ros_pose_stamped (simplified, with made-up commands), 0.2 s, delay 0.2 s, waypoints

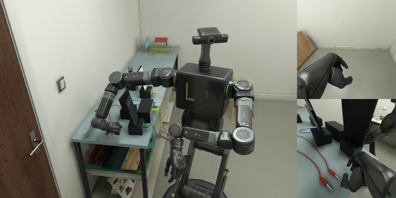R 189 -550 51, -30 -36 -88, -79 62 2, 13, tips 17 27 106, 17 67 107, 6 43 74, -10 40 66, -21 39 60. L 494 22 170, 32 -26 -91, -64 -77 0, 16, tips 15 -25 124, 15 -69 125, 6 -44 75, -10 -40 67, -21 -39 60. Base. Camera 1290 435 1078, -75 -47 -47, -51 86 -5
right_pose: {position: {x: 0.1888, y: -0.5500, z: 0.0515}, orientation: {x: 0.426, y: -0.872, z: 0.097, w: 0.220}}
right_gripper: {position: 0.0128}
right_thumb: {thumb_x: 0.0170, thumb_y: 0.0273, thumb_z: 0.1059}
right_index: {index_x: 0.0174, index_y: 0.0666, index_z: 0.1075}
right_middle: {middle_x: 0.0062, middle_y: 0.0435, middle_z: 0.0745}
right_ring: {ring_x: -0.0102, ring_y: 0.0402, ring_z: 0.0662}
right_little: {little_x: -0.0210, little_y: 0.0395, little_z: 0.0600}
left_pose: {position: {x: 0.4937, y: 0.0222, z: 0.1697}, orientation: {x: 0.919, y: -0.332, z: 0.201, w: 0.071}}
left_gripper: {position: 0.0165}
left_thumb: {thumb_x: 0.0149, thumb_y: -0.0246, thumb_z: 0.1243}
left_index: {index_x: 0.0151, index_y: -0.0686, index_z: 0.1253}
left_middle: {middle_x: 0.0063, middle_y: -0.0436, middle_z: 0.0745}
left_ring: {ring_x: -0.0100, ring_y: -0.0401, ring_z: 0.0665}
left_little: {little_x: -0.0215, little_y: -0.0391, little_z: 0.0600}
base: {forward: 0.0000, left: 0.0000, turn_left: 0.000}

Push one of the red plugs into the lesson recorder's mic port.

right_pose: {position: {x: 0.1913, y: -0.5597, z: 0.0443}, orientation: {x: 0.455, y: -0.850, z: 0.124, w: 0.237}}
right_gripper: {position: 0.0126}
right_thumb: {thumb_x: 0.0170, thumb_y: 0.0265, thumb_z: 0.1063}
right_index: {index_x: 0.0164, index_y: 0.0666, index_z: 0.1077}
right_middle: {middle_x: 0.0061, middle_y: 0.0428, middle_z: 0.0741}
right_ring: {ring_x: -0.0104, ring_y: 0.0403, ring_z: 0.0660}
right_little: {little_x: -0.0213, little_y: 0.0388, little_z: 0.0607}
left_pose: {position: {x: 0.4936, y: 0.0220, z: 0.1697}, orientation: {x: 0.920, y: -0.331, z: 0.197, w: 0.071}}
left_thumb: {thumb_x: 0.0145, thumb_y: -0.0245, thumb_z: 0.1245}
left_index: {index_x: 0.0149, index_y: -0.0689, index_z: 0.1254}
left_middle: {middle_x: 0.0063, middle_y: -0.0436, middle_z: 0.0746}
left_ring: {ring_x: -0.0100, ring_y: -0.0401, ring_z: 0.0666}
left_little: {little_x: -0.0212, little_y: -0.0392, little_z: 0.0601}
base: {forward: -0.0008, left: -0.0002, turn_left: 0.000}
